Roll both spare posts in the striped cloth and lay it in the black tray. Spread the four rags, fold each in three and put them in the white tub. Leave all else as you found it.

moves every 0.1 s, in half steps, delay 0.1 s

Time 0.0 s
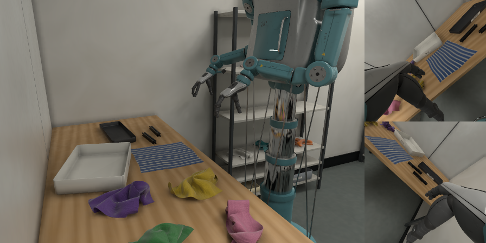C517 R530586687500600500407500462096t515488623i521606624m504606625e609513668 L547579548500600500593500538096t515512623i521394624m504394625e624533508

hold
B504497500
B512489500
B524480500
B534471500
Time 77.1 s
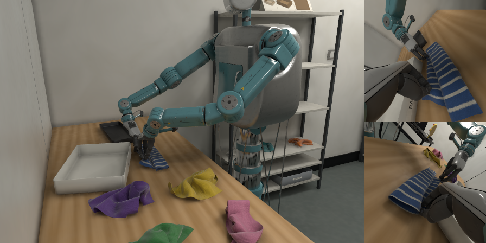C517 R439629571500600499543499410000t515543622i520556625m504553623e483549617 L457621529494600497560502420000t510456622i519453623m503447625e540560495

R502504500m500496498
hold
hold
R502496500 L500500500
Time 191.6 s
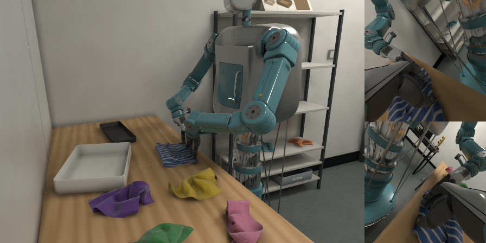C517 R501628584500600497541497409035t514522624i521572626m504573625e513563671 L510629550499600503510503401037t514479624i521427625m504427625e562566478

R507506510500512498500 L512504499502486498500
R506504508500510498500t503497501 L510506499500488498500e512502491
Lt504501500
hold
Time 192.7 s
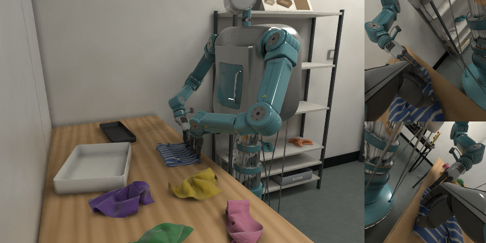C517 R502628585501600496533496406035t515522625i521572626m504573625e515563673 L512628550499600503520503402037t515479624i521427625m504427625e565567477

R502506502 Lt501487498
Rt501507499i500496500m500498500 Lt502486497i500509498m500505499
R502504500t501508499m500498500 L502502502t501492498m500505499
Ri500496499m500498500 Lt500498500i500503500m500503500
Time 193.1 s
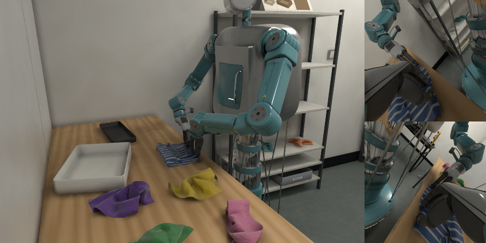C517 R502629586501600497533496406026t515527624i521567625m504570624e515563673 L512629550499600503520503402016t516466622i521436624m504432624e565567477

Rt501503500m500498500 Lt500504502i500499501
Ri500499500m500498500 Li500498501
Rt500499500 Lt500505502i500497501
R502504498t501500500i500499500m500498500 Lt499506502i500497501m500500501
Rt501504499i500496499m500497499 L498502500t499507502i500497501m500499501
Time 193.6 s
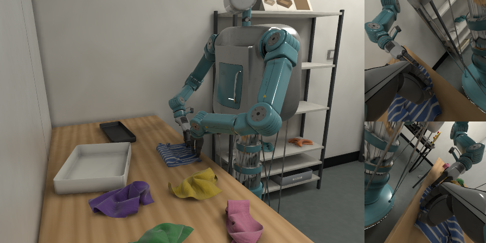C517 R502629586501600496533496406017t515533623i521564624m504567625e515563673 L512629551499600503521504402013t516465623i521438624m504435624e565567477

Rm500498500
Ri500498500 Lt499506501
Rt500501500m500499500 Lt499506501
Rt500504500i500497500m500498500 Lt500501500i500501500
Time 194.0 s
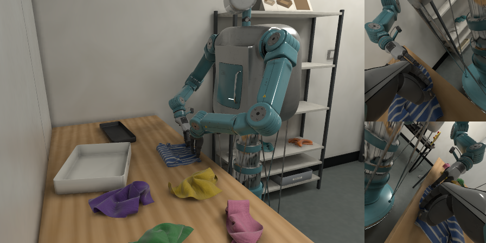C517 R503629586501600496533496406011t516536622i521560624m504565624e515563673 L512629551499600503521503402019t515468624i521435625m504435625e565567477

Rt500504499m500497499 L500504500t500495499i500503499m500502499
R500502498 Lt501491498i500506498m500503499
Rt500501500m500498500 Lt501490498i500506498
R500500500t500497502i500501501m500500501
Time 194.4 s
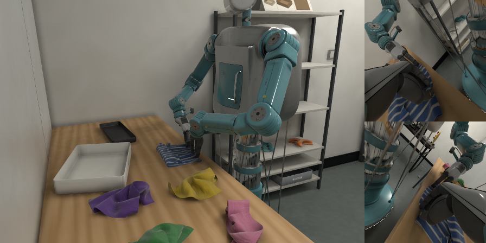C517 R503629585501600496533496406005t516540621i521557624m504562624e515563673 L512629551499600503521503402011t516464623i521439624m504437624e565567477

Rt500495502i500503501 Lt500498499i500501500
Lt500501500
R500502500m500499500 Lm500501500
Rt500497501 Lt500498500i500502500m500502500
Rt500496502i500500501 L500500502t500494498i500504499m500503499
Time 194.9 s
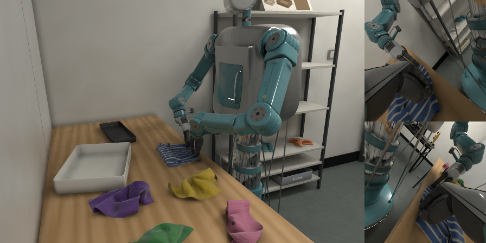C517 R503629585501600496533496406009t515537623i521560625m504562625e515563673 L512629551499600503521503402006t516461622i521441624m504438624e565567477

R500502500t500498501 Lt501488496i499508498m501505499
Rt501504499i500496499m500498500
Rt501510497i499493497m500496499 Lt501492497
Rt501511497i499492497 Lt501491497i500508497m500503499
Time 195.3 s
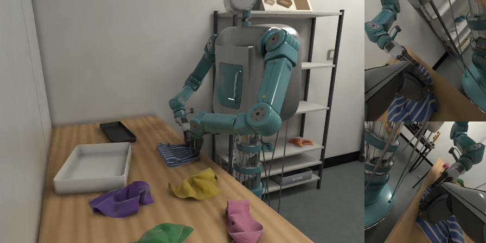C517 R503629585501600496533496406006t516538623i521558625m504561625e515563673 L512629551499600503521503402000t516456621i520443624m505442624e565567477

R502502498t501510496i500493497m500496498
Rt501507498i500495499m500497499
Rt502511496i500492497m500496499 L500500502t502486494i499512496m500504499
Rt502512495i499491497m500496499
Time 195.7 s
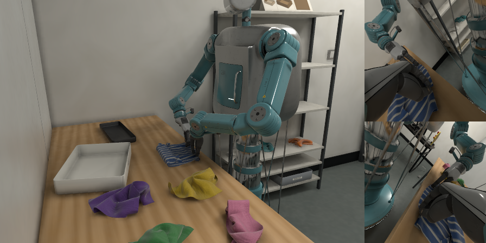C517 R503629585501600496533496406000t516545621i521554623m504556623e515564673 L512629551499600503521503402000t516456621i521442624m504443623e565567477

R500500498t502514493i499489495m500495498 Lt502485493i499513495m500505498
Rt502515493i499488495 Lt502484493i500514495
Rm500495498 L500502502
Lt503483492
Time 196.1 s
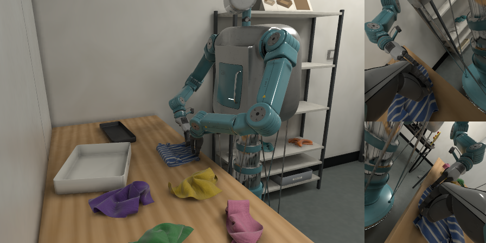C517 R503629585501600496533496406000t515546621i521554624m504555623e515564673 L512629551499600503521503402000t516456621i521443624m504444623e565567477

Ri499488495 L500502500i499514494m500505498
Rt503515493i499487495 Lt502482492
Rm501495498
hold
R500500500m501494498 L500500500i499515494
R500494500t502516493m500494498 L498494500
R498484500 L498484498
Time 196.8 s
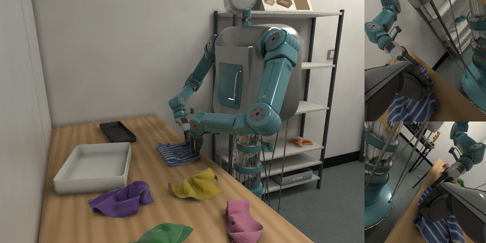C517 R503629585501600496533496406000t516546621i522553624m505555624e515564673 L512629552499600503521504402000t516456622i521443625m504446623e565567477

R494478500i498487494 L496478498
R494476498m500494497 L494474496t502482492
R492474496t503517492 L492474496
R492472496i499486494 L492472496
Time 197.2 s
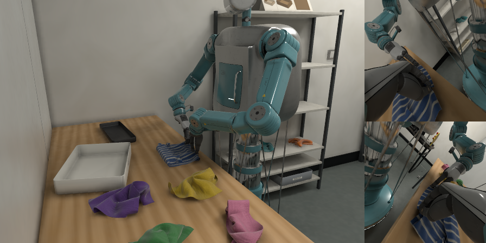C517 R502625585501600496533496406000t515546621i521553624m504555624e514562673 L511625551499600503521503402000t516456622i522443625m504446623e564566476

R490472499502500500500 L490472495500498498500
R488472497 L488472495
R486472495502502498500 L486472495500498498500
R484472493502502498500 L484470495500498496500m500505498
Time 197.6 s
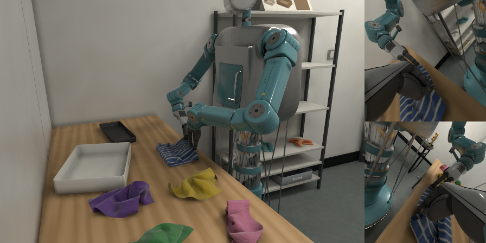C517 R500619584501600497533497406000t515547621i522553625m504555624e512561673 L509619550500600503521503402000t516455622i522442625m504446623e562564475

R482472493504502498500 L482470493500498496500
R480470491504502498500 L478470493498498496500
R478472491504500498500 L478472493498498496500i498516493
R476474491504500498500 L476472491500498496500
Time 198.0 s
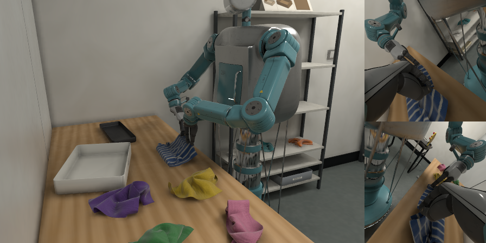C517 R496613582503600499532498405000t515547621i522553625m504554624e508560671 L506613549502600503523502403000t516455622i522442625m504446623e559562474

R474478491504502496500 L474476491500498496500
R474480491504502496500 L474480491500498496500
R474482491 L474482491500498496500
R474484491502502496500 L474482491502498496500
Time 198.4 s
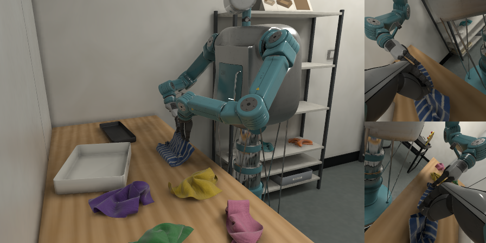C517 R491608581505600502531500405000t515547621i522553625m504554624e504560668 L500608547505600502524501403000t516455622i521442625m504446623e554559475

R474486491502502496500 L471484489502498496500
R471488489504502496500 L471486489502496496500
R471488489504502496500 L472490491502496496500
R472490491502502496500 L474490491502498496500
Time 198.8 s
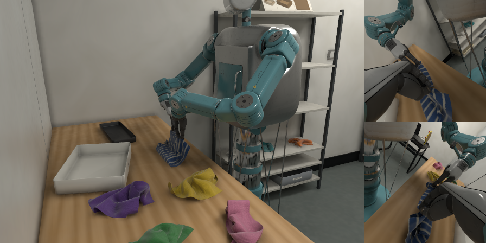C517 R486605579508600504530501405000t515547621i522553625m504554624e500559664 L495605545508600504526501403000t516455622i521442625m504446623e550557476

R474492493502502496500 L474490491502498496500
R476492493502502496500 L474492491500498496500
R478494493502502496500 L476494493500498496500
R480496493 L480496493
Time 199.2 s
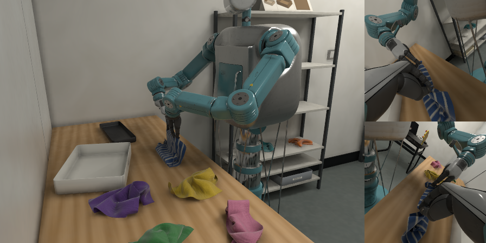C517 R480603577511599505529502404000t515547621i522553625m504554624e497559660 L489603544511599505527502404000t516455622i521442625m504446623e546556478

R486498495 L488498495
hold
hold
hold
